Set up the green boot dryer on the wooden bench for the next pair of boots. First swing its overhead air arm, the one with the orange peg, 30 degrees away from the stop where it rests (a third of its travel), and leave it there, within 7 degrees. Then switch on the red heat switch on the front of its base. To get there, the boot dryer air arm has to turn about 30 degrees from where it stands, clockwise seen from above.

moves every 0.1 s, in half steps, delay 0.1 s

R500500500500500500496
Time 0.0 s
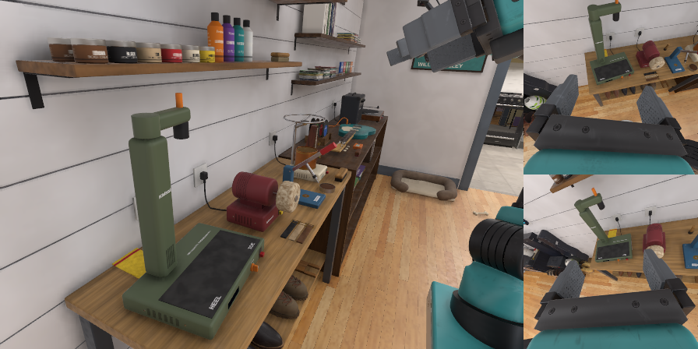C522 R582494444409541510520521596094 L551494349431546555568516572094

R486504497
R466512491504502502495
R440520485504502505500
R422524482505502507495
R407530479506504505500
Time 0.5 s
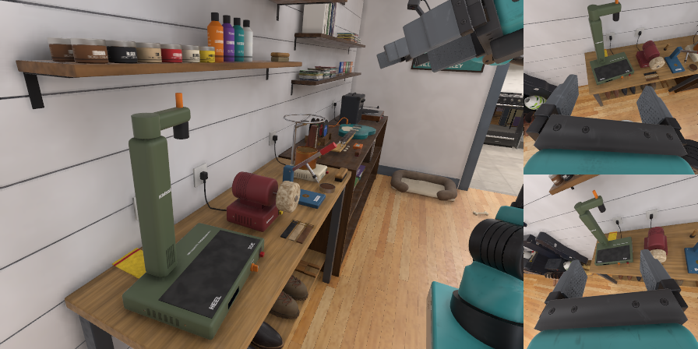C522 R570497441408538513521519596080 L551494349431546555568517572094

R400530479508504506495
R397530480507504508500
R399530481507504508494
R396530479507504508500
R397530482507504508495
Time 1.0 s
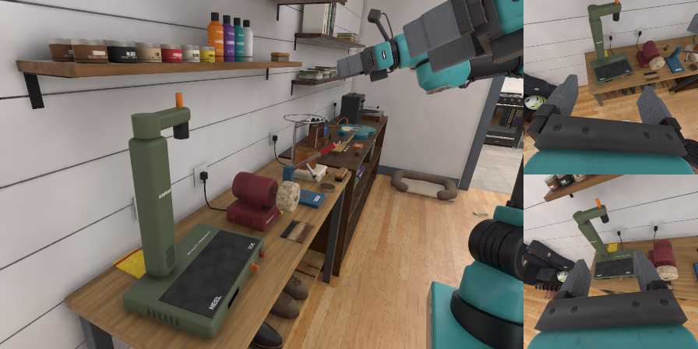C522 R541506436407532519524514596069 L551494349431546555568517572094

R395530485507502508500
R394526487507502508495
R396524491507504508500
R395524493507504508495
R395524494507504508500
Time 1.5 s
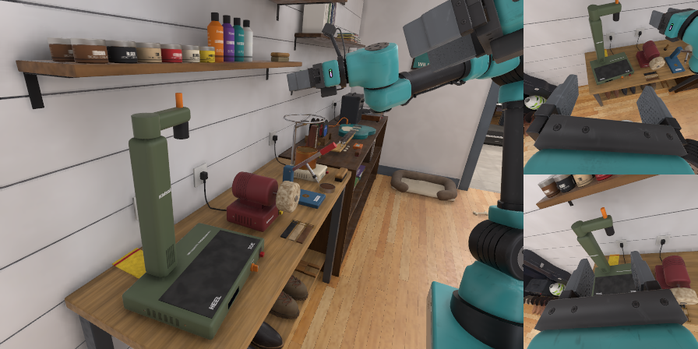C522 R512514433406524524527509596054 L551494349430546555568517572094

R394524496507504508495
R395522502507504508500
R394520503507504508495
R393518507509504509500
R394518512507504508500
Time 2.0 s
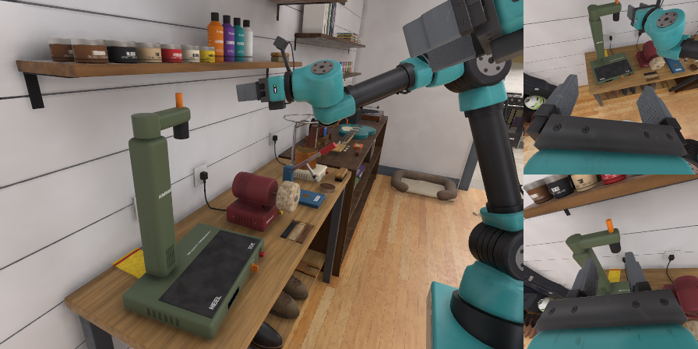C522 R482520434406516530530504595044 L551494349430546555568517572094

R400516518508504506500
R412510517508502506500
R431504516504502505500
R447504515503502504500
R469502511503502504500
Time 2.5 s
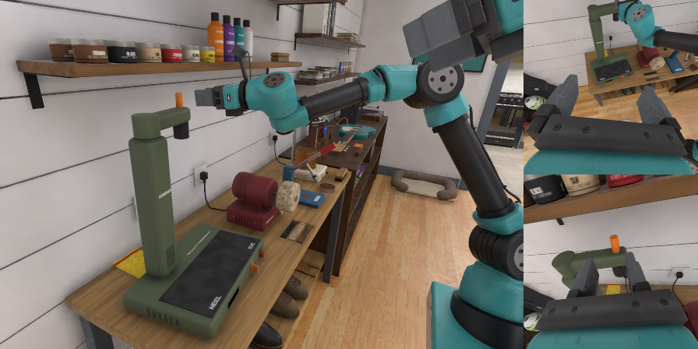C522 R460523438406510533533500595044 L551494349431546555568517572094

R488500505
hold
hold
R496500503
R475502514
R450506526
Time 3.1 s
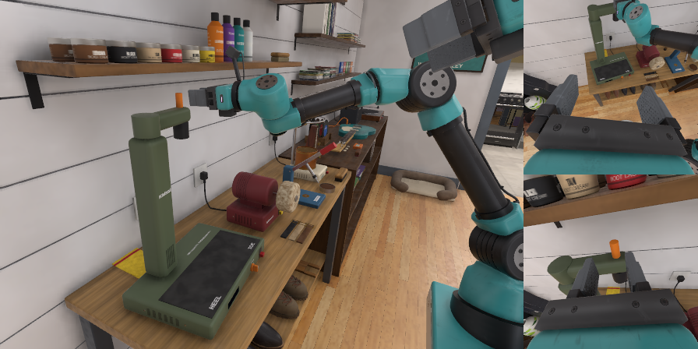C522 R457523440406509533533500594044 L551494349431546555568516572094

R438510528
R439508527
R453508521
R471504512
R486500506
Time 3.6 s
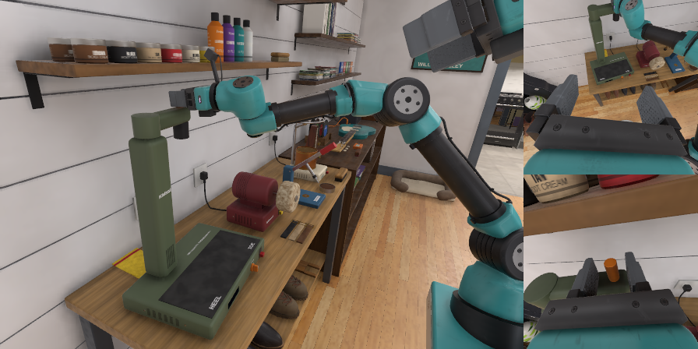C522 R444525446406509533533500594044 L551494349431546555568517572094

hold
hold
R501500498500500500469
hold
hold
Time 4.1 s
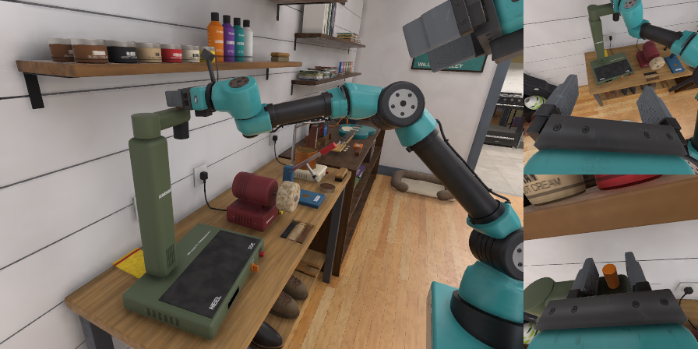C522 R442525447406509533533500594042 L551494349431546555568516572094

hold
hold
hold
hold
R511500497500510500493
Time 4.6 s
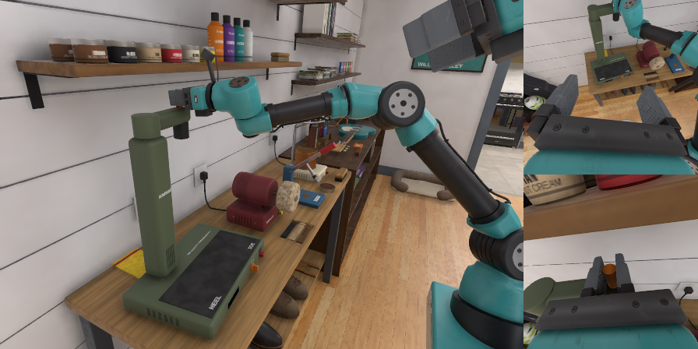C522 R442525447406509533533500594018 L551494349431546555568516572094

R522500493500520500504
R531500489500528500500
R540500485500534500500
R542500479500538500500
R540500476500536500500
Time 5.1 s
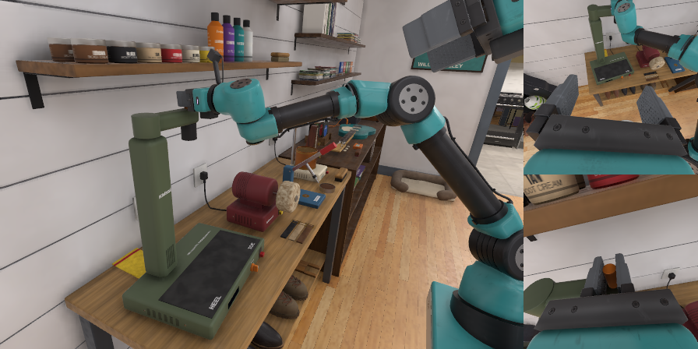C522 R451525444419509558558501581018 L551494349431546555568516572094

R534498475501534498500
R528498476501530498500
R522498480502522501500
R515498485503514499518
R506498492501506498500
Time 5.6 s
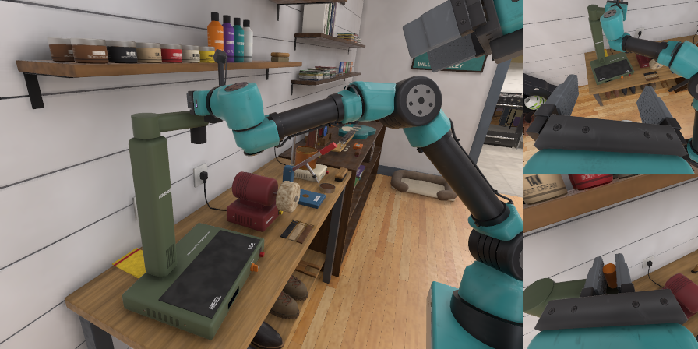C522 R457525439435508576576501565018 L551494349431546555568516572094

hold
hold
R500500500
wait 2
R511494488
R527488474
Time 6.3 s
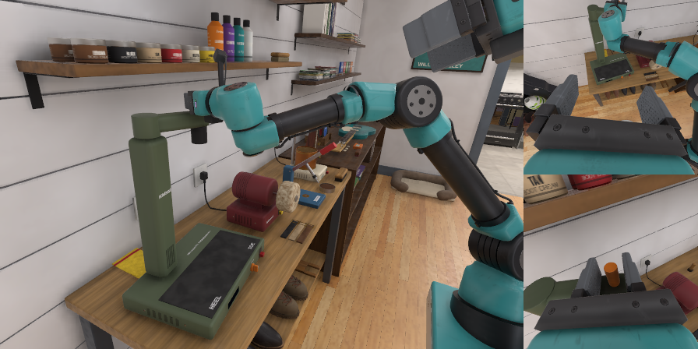C522 R458525438436509577577500564036 L551494349431546555568516572094

R549488458498498499500
R564502452497496494500
R580520456490492488500
R585546468487490482500
R583566480486490479500
